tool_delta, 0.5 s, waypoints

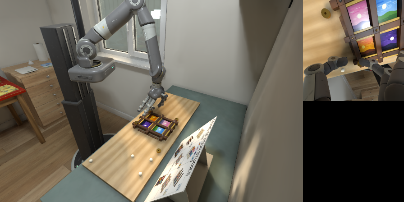R 39 635 907, 0 100 0, -81 0 -59, 30, tips 0 -28 158, 30 125 157, 0 25 160, -30 124 157. Base. Camera 729, 0 54 84, 100 -1 0

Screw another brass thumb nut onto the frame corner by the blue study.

R553460500500500385499t500500500i500500500m500500500r500499500 B500500500
